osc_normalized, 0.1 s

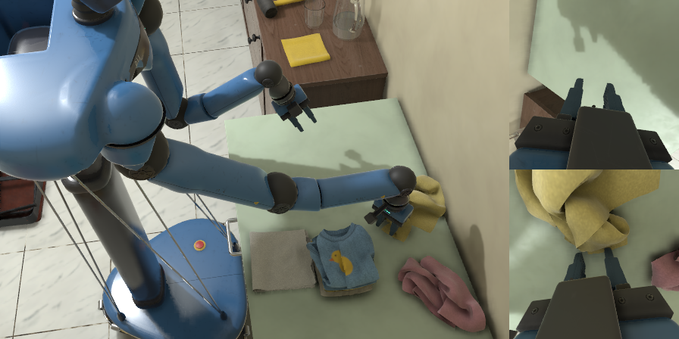R 667 -180 832, 0 0 -100, 64 -77 0, 34. L 490 138 951, 47 -9 -88, -87 -22 -44, 36. Base. Camera 258 -890 2172, 4 58 -81, 99 -13 -5

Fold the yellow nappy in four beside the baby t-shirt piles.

[0.007, 0.006, -0.026, 0.000, 0.000, 0.000, 0.27, 0.000, 0.000, 0.000, 0.000, 0.000, 0.000, 0.23, 0.000, 0.000, 0.000]
